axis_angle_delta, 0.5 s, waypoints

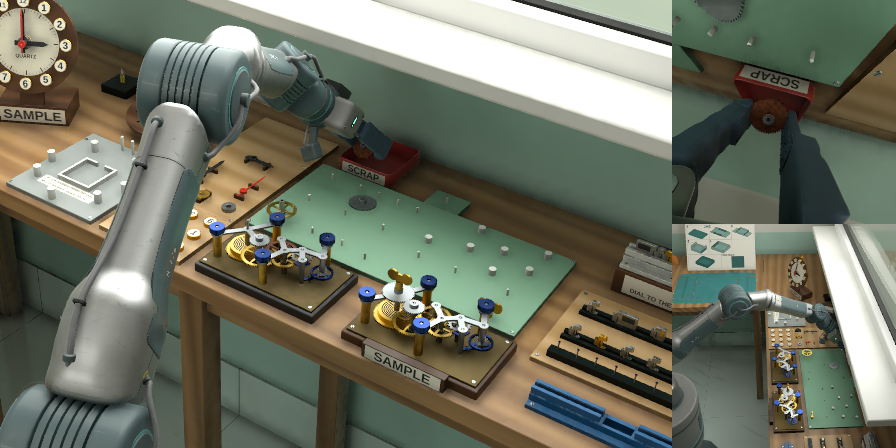R 882 -21 40, 66 -30 -69, 37 93 -5, 38. Base. Camera -617 -439 934, 79 24 -56, 32 -95 5

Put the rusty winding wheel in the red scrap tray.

position: 1.4 -0.5 -1.3; rotation: -0.50 0.79 0.35 0.2; gripper: 2.9
base: 0.0 0.0 0.0
